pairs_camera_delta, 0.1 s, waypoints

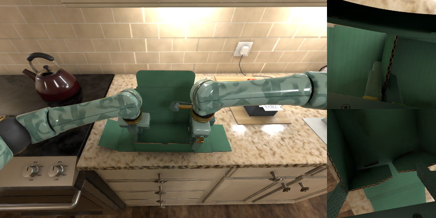R 116 88 527, 1 59 81, 5 -81 59, 106. L -105 93 601, 2 53 85, 100 6 -6, 3. Base. Head 0 46. Camera 511, 0 -70 -71

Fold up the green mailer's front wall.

R: position x=+0 y=+3 z=+10 rotation rx=-0.7 ry=-0.1 rz=-0.2 grip=-3 | L: position x=-1 y=+2 z=+3 rotation rx=-0.5 ry=+0.5 rz=+0.5 grip=+22 | base forward=+0 left=+0 turn_left=+0.0 | head pan=+0.4 tilt=+0.1
